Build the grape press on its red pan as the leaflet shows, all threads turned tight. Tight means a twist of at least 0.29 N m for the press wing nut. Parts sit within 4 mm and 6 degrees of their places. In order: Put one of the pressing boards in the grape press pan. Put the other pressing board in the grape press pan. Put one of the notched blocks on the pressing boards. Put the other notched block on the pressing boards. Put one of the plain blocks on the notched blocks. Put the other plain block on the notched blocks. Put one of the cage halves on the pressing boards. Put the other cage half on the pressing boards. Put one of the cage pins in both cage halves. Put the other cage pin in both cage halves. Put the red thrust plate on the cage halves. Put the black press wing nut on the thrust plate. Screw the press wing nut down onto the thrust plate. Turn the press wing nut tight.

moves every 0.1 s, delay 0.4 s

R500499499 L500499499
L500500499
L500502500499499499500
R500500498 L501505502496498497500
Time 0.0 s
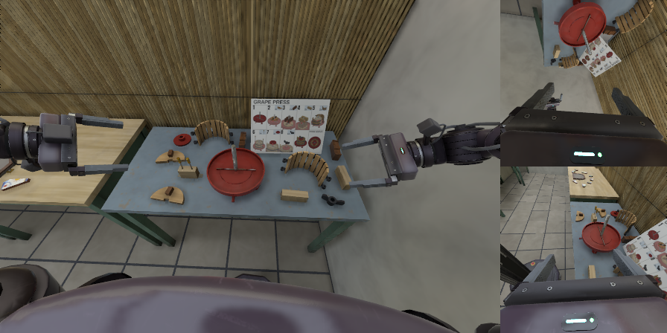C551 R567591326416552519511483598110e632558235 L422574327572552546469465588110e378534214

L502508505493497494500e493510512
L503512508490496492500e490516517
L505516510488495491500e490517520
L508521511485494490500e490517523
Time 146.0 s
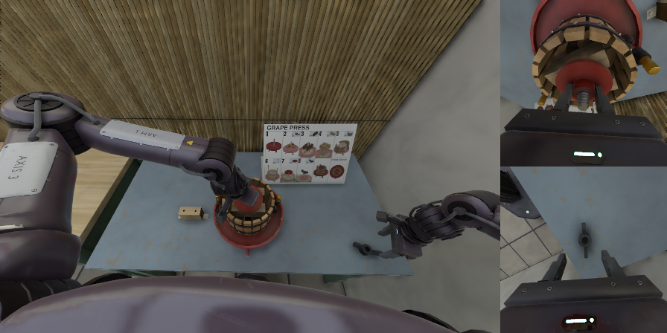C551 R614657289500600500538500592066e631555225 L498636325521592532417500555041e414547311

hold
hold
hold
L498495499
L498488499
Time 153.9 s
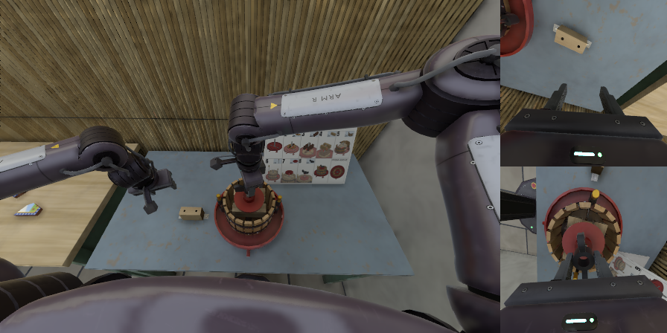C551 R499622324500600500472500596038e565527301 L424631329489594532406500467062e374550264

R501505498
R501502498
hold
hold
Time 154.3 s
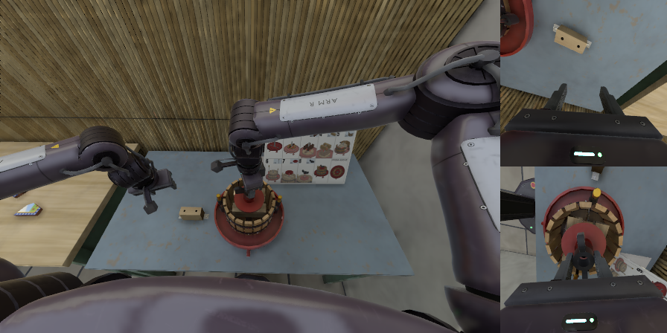C551 R499626324500600500472500596038e565529302 L424631329489594532406500467062e374550264

R501501498500523500500
R501501498500546500500e502511503
R501501498501555500500e500506502
R501500498501556500500e499502501
R501500499501556500500e499500500
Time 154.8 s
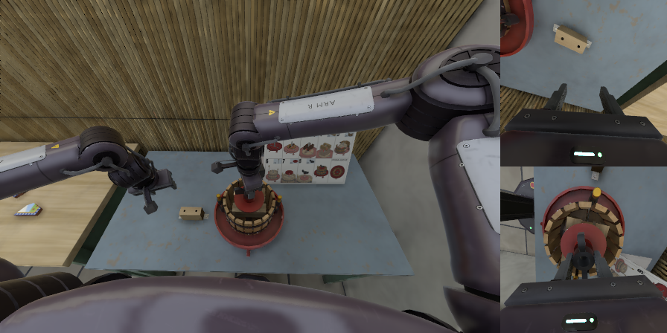C551 R499627324500600500476500597038e565530303 L424631329489594532406500467062e374550264

R501500499501555500500e500501500
R501500499501555500500e499500500
R501500499501555500500e498498500
R501500499501555500500e499499500
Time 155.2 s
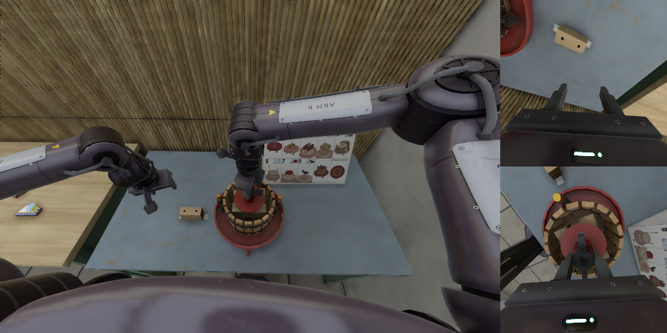C551 R499627324500600500555500583038e566532303 L423632329489594532406500467062e374550264

R501499499501555500500e498500500
R502499499501555500500e499500500
R502499499501555500500e499499500
R502499499501555500500e498502501
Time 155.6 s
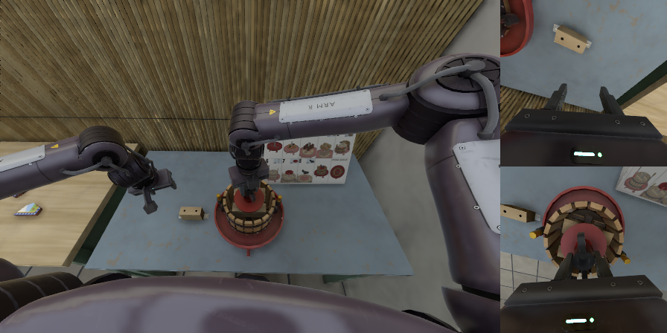C551 R499627324500600499599500515038e566531303 L424631329489594532406500467062e374550264

R502499499501552499500e498502501
R502499499501532499500
R502498499501511499500
hold
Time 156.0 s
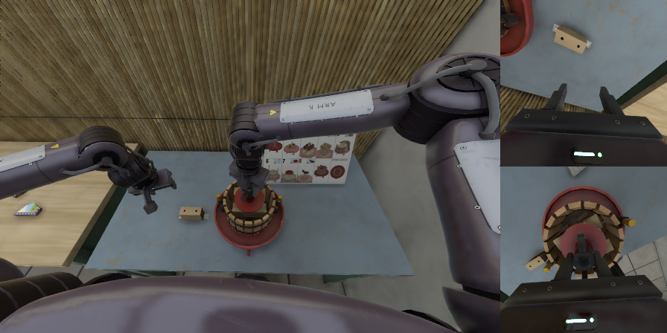C551 R499627324500600499584500445038e566531303 L424631329489594532406500467062e374550264

hold
R502499499501500500540
R502499499501500500540
R502499499500500500540
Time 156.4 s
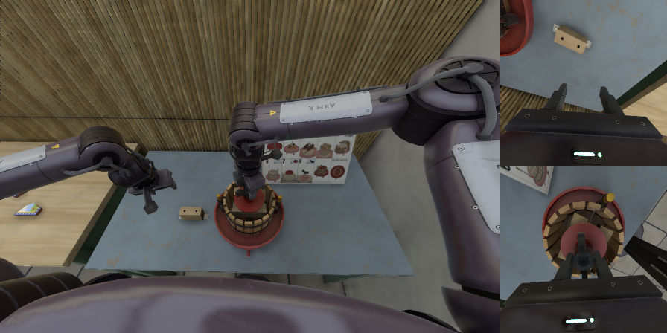C551 R499627324500600500547500412038e566532303 L424631329489594532406500467062e374550264

R502499499500500500540
R502499499501500500540
R501499498501499500540
R501500498500499500535
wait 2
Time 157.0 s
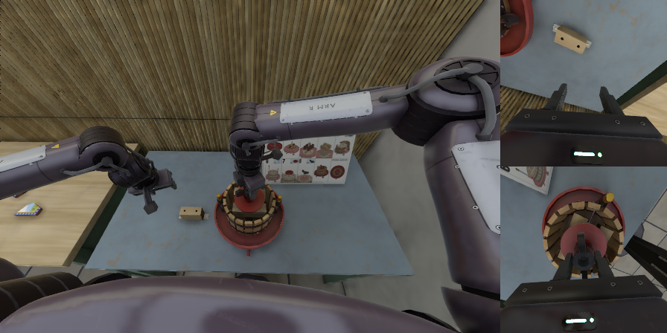C551 R499627324500600500547500412054e566532303 L424631329489594532406500467062e374550265

hold
R502499499
R511497499500498500500
R522495498500495500500
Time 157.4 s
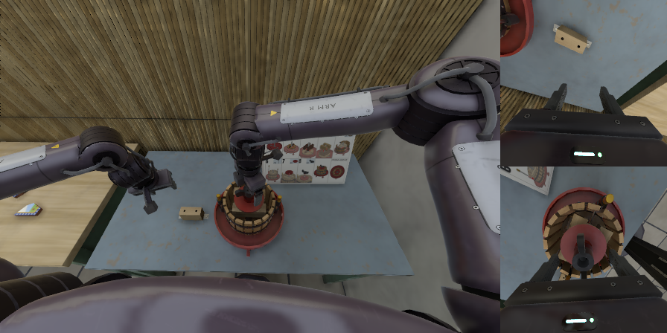C551 R499627324500600500548500412097e566532303 L423631329489594532406500467062e374550264

R530494493500492500500e523492493
R534494487500490500500e528490490
R531497479500489500500e529492489
R524499473500488500500
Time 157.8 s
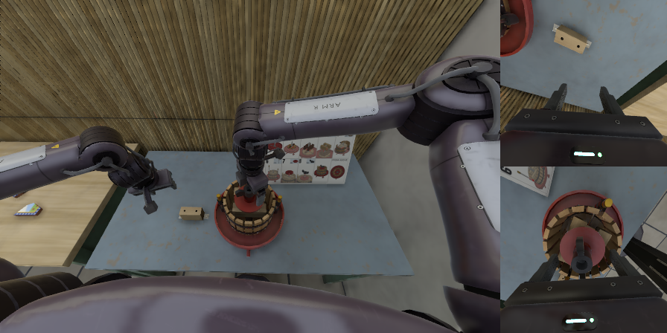C551 R504626324500600500551500414097e571531302 L424631329489594532406500467062e374550264

R511500469499487499500
R498500469499487500500
R484500476500487500500
R474501487500487500500
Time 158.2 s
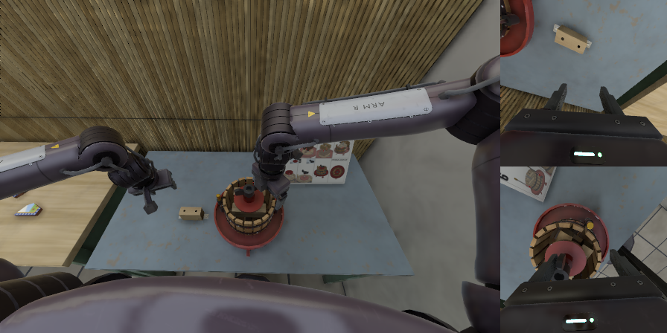C551 R516625316500600500564500423097e583527297 L423631329489594532406500467062e373550264

R470501502500487500500
R472500516500487500500
R481500529500487500500
R492500537500487501500e483497502
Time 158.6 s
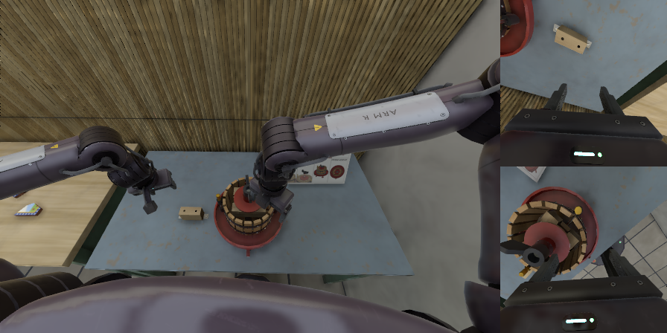C551 R510625307500600500578500438097e578527299 L423631329489594532406500467062e373550264

R508500538500487501500
R522500535501488500500
R532500524501488500500
R537500511500488500500
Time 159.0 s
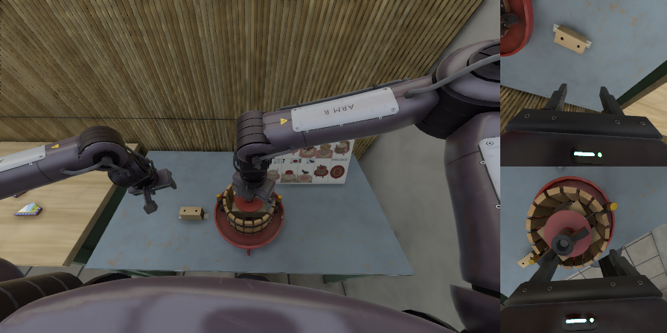C551 R502626318500600499589499455096e568527301 L423631329489594532406500467062e374550265

R536500496500487500500
R530500483501487500500
R517500473501488500500e516493491
R503500469500488500500
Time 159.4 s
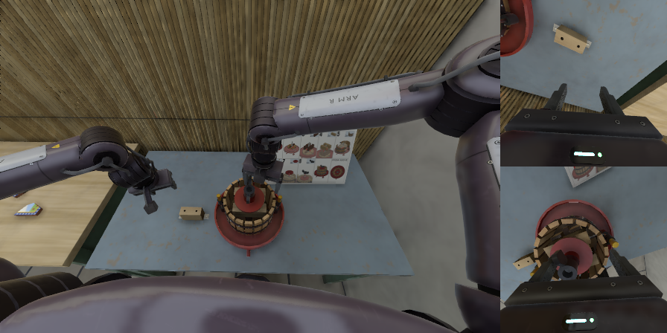C551 R512626329500600499595500470097e572526300 L424632329489594532406500467062e374550264

R487500473499487500500
R475500482500486500500
R468500495500487500500
R466500509500487500500
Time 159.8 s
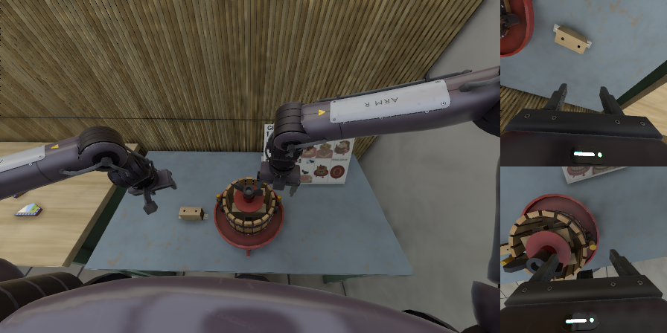C551 R521626320500600500600500491097e582522295 L423631329489594532406500467062e373550264

R471500523500487500500
R480500533500487500500
R495500538500487501500e479500503
R509500538500488501500
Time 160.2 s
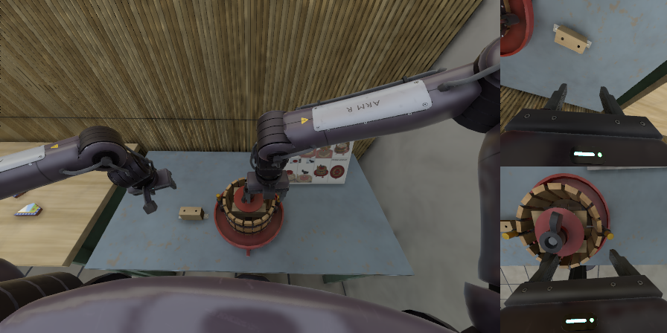C551 R508627318500600500599500512096e572522299 L423631329489594532406500467062e373550264

R523500531501488500500
R531500519501488500500
R534500504501488500500
R530500490500487500500
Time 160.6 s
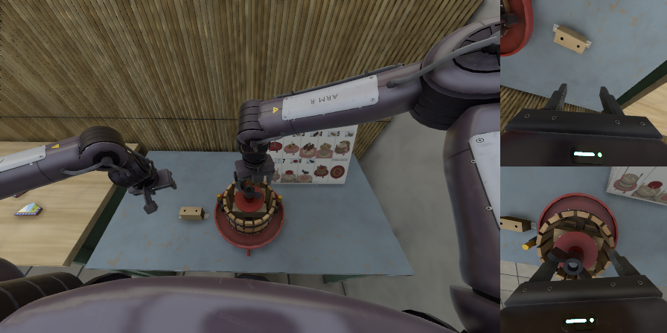C551 R504627332500600499596500529097e564523300 L424632329489594532406500467062e374550265

R520500477500487500500
R507500470500487500500
R492500470500487500500
R478500474500487500500
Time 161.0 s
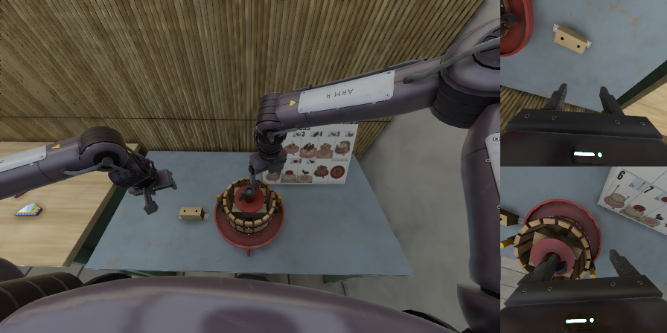C551 R517628337500600500587500549097e571520297 L424632329489594532406500467062e374550264

R467500485500487500500e472499504
R461501498500487500500e463501506
R463500513500487500500
R470500525500487500500
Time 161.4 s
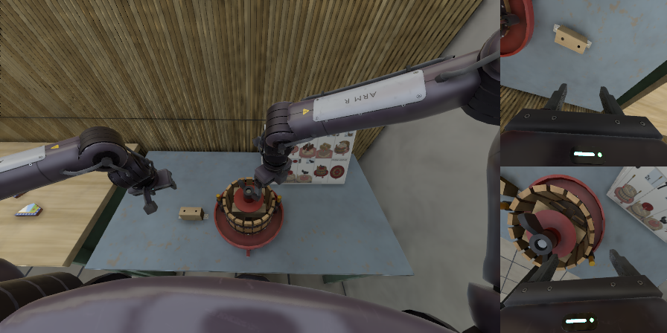C551 R514628326500600500576500565096e571518296 L423631329489594532406500467062e373550264

R484500534500488500500
R498500537500488501500
R512499533500487501500e496510504
R524500524501487500500e507508504
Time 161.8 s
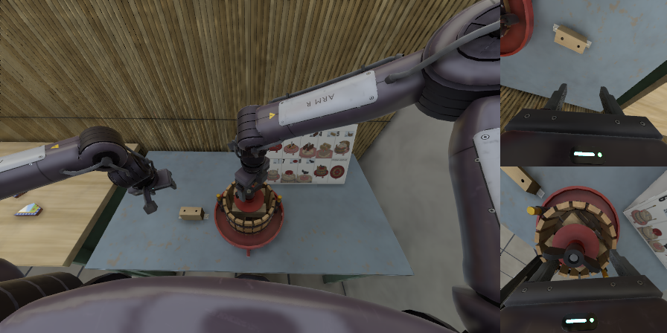C551 R499628331501600500561500579097e556519299 L423631329489594532406500467062e374550265

R530500510501488500500e515500501
R530500495500488500500e522497499
R523500480500487500500e525497498
R513500470500487500500
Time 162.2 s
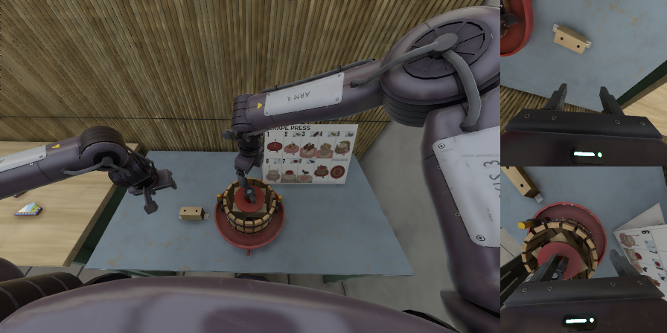C551 R501628344500600499547500588097e553521299 L424631329489594532406500467062e374550265

R498500466500487500500
R484500467500487500500
R476500475500489500500
R473500485500491500500
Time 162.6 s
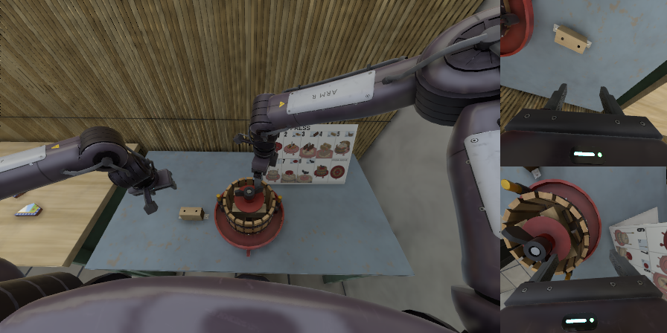C551 R511629340500600500529500596096e562521299 L424631329489594532406500467062e374550264

R478500492499493500500
R485500496499495500474
R494500492
R501500486
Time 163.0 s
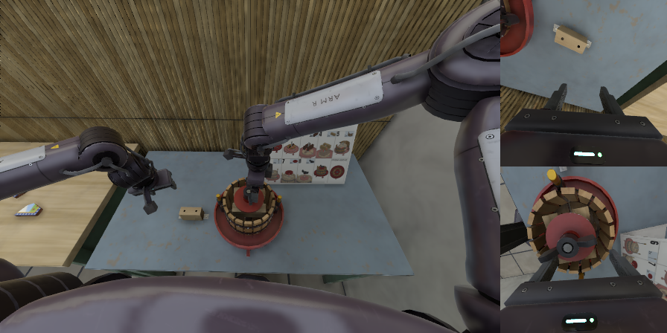C551 R503629329500600500510499600096e559518298 L423632329489594532406500467062e374550264

R504500489
hold
hold
R500499499500500500491
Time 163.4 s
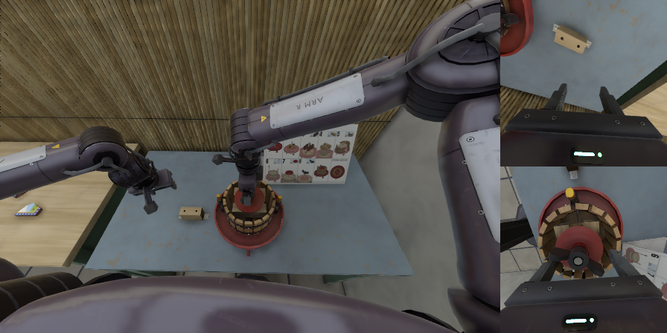C551 R499630326501600499505501600097e556518298 L424632329489594532406500467062e374550264

hold
R501499498500502500500
R501500498500515500500
R501500499501528501500
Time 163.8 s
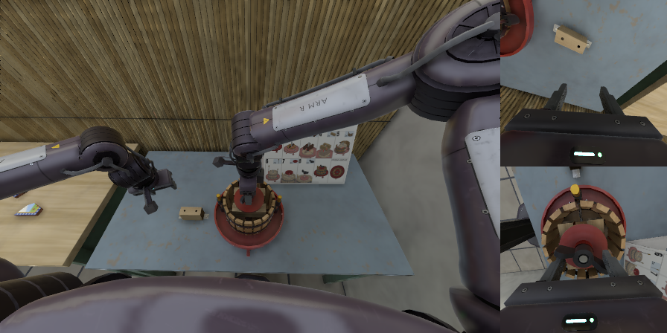C551 R499630324500600500505500600064e557518298 L424631329489594532406500467062e374550265

R501499499501534500500
R502499499500536500500
R501500499500536500500
R501500499500535500500
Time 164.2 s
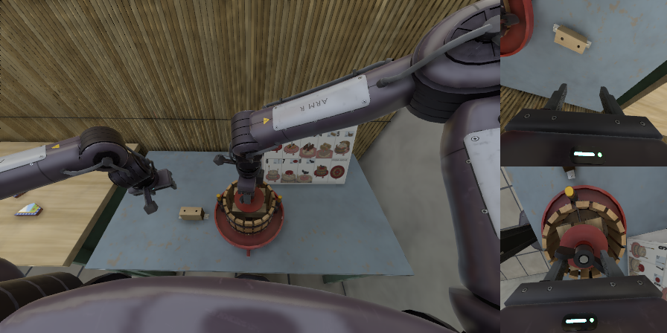C551 R499630324500600500527500596062e559520299 L424631329489594532406500467062e374550265

R501499499500535500500e502508503
R501499499500533500500
R501499499500521500500
hold
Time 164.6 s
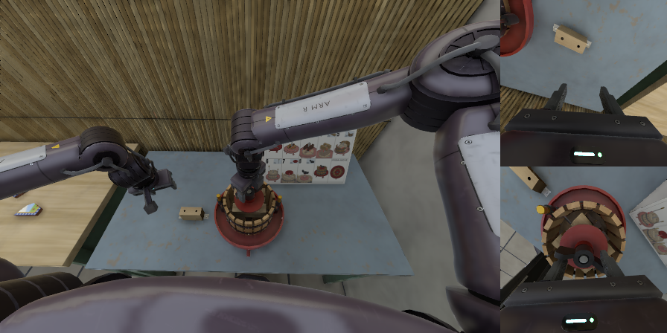C551 R499630324500600500568500573062e561524301 L424632329489594532406500467062e374550264

hold
R501498499500499500517
R501496499500496500500
R501486498500494500500
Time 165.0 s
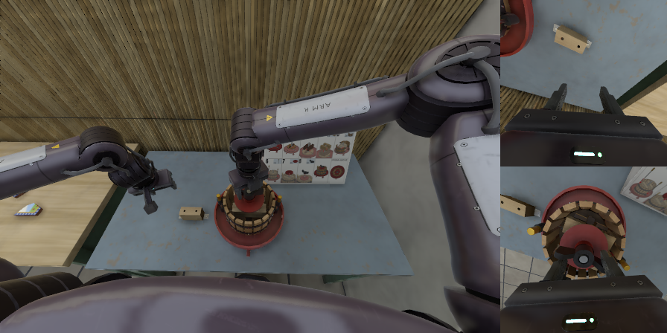C551 R499630324500600500590500544063e563527302 L423631329489594532406500467062e374550264

R502474496500493500500
R507464488
R513460478
R517464471
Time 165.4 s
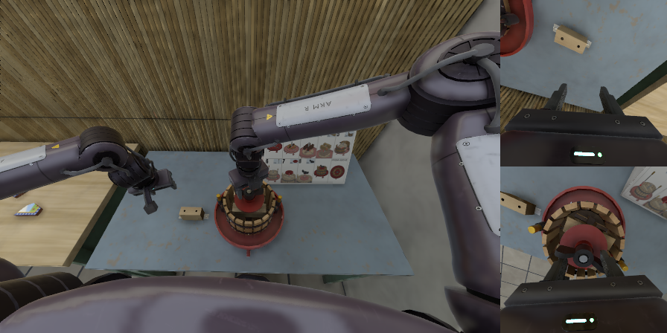C551 R499628324500600500587500548064e563526301 L424632329489594532406500467062e374550264

R519470470
R515479477
R509486484e510491491
R505493491
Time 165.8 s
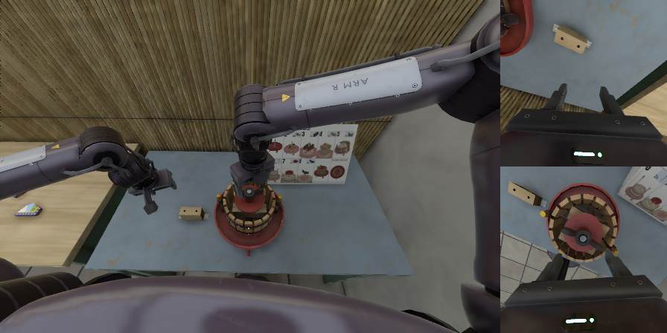C551 R504611316500600500585500553080e572516296 L424632329489594532406500467062e374550264

hold
hold
hold
hold
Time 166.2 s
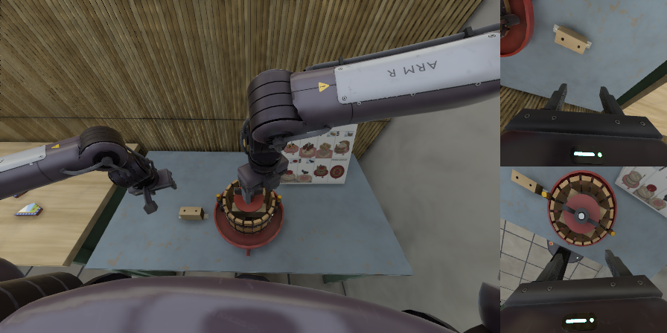C551 R508604310500600500585500553080e577512291 L423631329489594532406500467062e373550265

hold
hold
hold
hold
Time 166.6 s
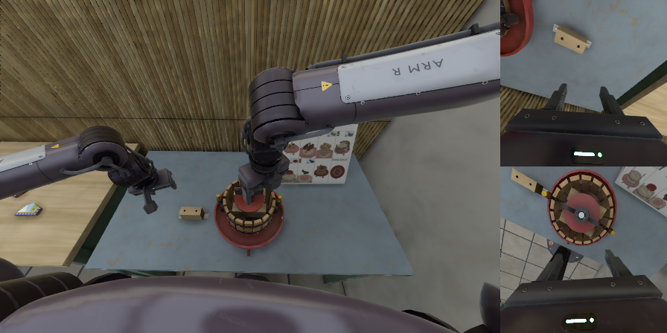C551 R508604309500600500585500553080e577512291 L423631329489594532406500467062e374550264

hold
hold
hold
hold
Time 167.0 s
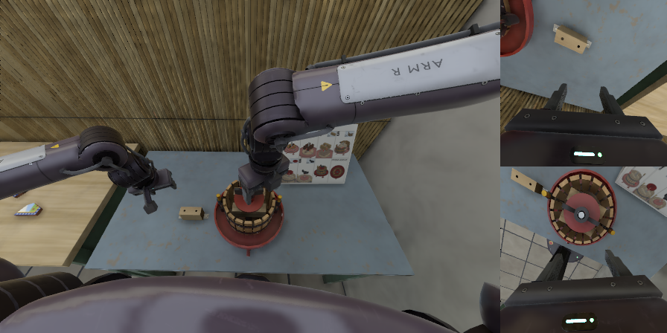C551 R508604309500600500585500553080e577512291 L423631329489594532406500467062e374550265

hold
hold
hold
hold
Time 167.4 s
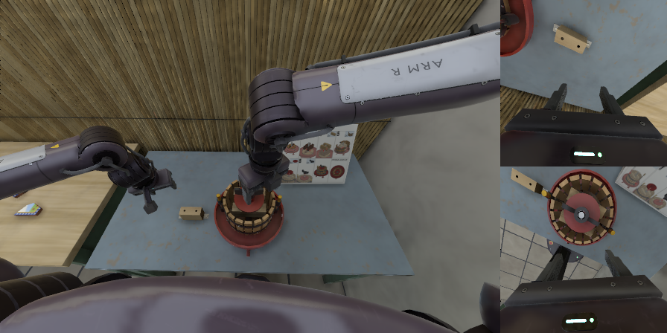C551 R508604309500600500585500553080e577512291 L423631329489594532406500467062e374550265

done
